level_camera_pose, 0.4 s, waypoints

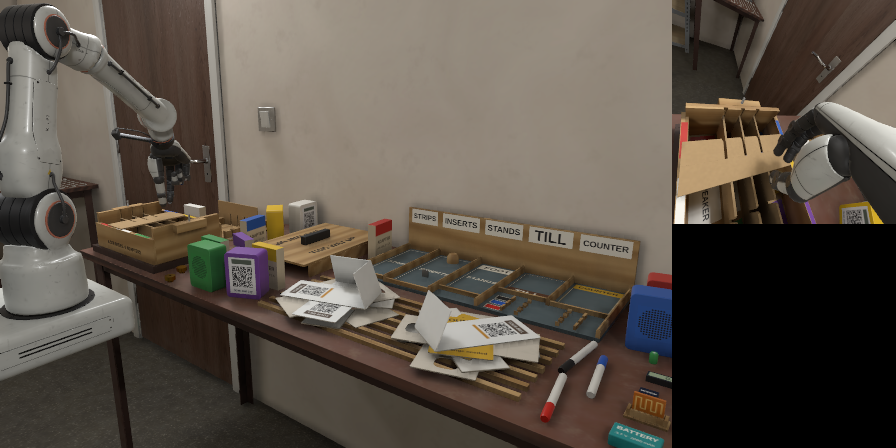R -527 310 1553, -3 100 0, -13 -1 99, 24, tips 22 44 177, 34 89 178, 9 89 178, -14 57 94, -30 55 85. Base. Camera 470, 0 25 97, 100 2 0
R368578638497600500487499599024t500500500i500500500m500500500r500500500l500500500 B500500500

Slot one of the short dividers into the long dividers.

R373578640499600500445499584024t500500499
